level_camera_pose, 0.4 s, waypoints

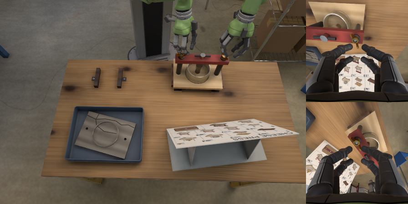R 127 731 592, 15 96 -25, 56 13 82, 20, tips 18 -18 147, 18 18 147, -18 18 147, -18 -18 146. L 314 731 570, -8 97 -23, 100 8 -3, 21, tips 18 18 146, 18 -18 147, -18 -18 146, -18 18 146. Base. Camera 1790, -2 91 42, 100 2 0
R532683398515596475556513582020t500500500i500500500m500500500r500500500 L578683393492597477600508497021t500500500i500500500m500500500r500500500 B500500500

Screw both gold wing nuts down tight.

R529683398504600496516503599018i500499500m500499500 L577683395498600496598502522018t500500501i500501500m500501500r500499500
